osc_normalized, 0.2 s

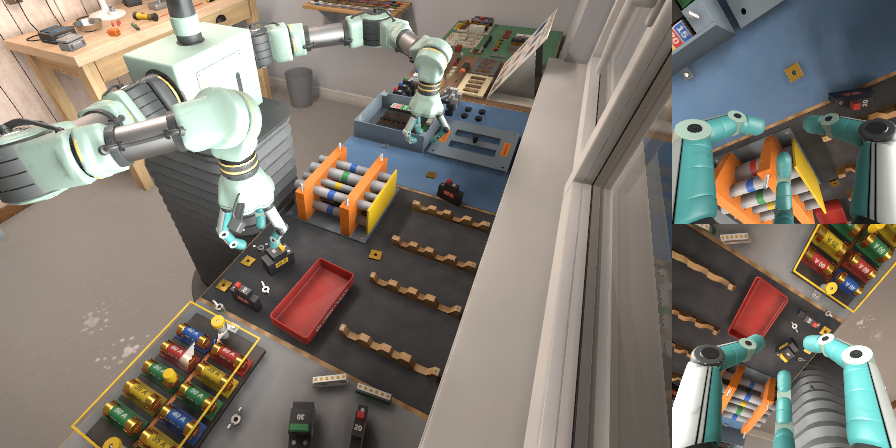R 449 -337 1010, 0 0 -100, -100 -1 0, 50, tips 0 -33 147, 28 17 146, -28 17 147. L 562 283 898, 0 0 -100, 100 7 0, 46, tips 0 32 136, 27 -15 133, -26 -15 133. Base. Camera 812 -667 1492, -36 61 -70, 88 48 -4

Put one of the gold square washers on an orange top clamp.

[0.000, 0.000, 0.000, 0.000, 0.000, 0.000, 0.29, 0.000, 0.000, 0.000, 0.000, 0.000, 0.000, 0.000, 0.000, 0.000, 0.107, 0.103, -0.212, -0.007, 0.002, 0.017, 0.35, 0.000, 0.029, -0.016, 0.031, -0.015, 0.009, -0.033, -0.022, 0.011, 0.000, 0.000, 0.000]
